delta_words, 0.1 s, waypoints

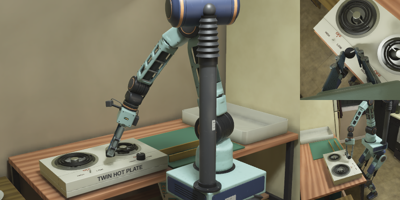R -170 601 1629, -42 91 -2, -5 0 100, 36. Base. Camera 741, -1 24 97, 100 3 0

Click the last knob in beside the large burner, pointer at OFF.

R left 37 up 1 near 34 ccw 9 close 12 B500500500
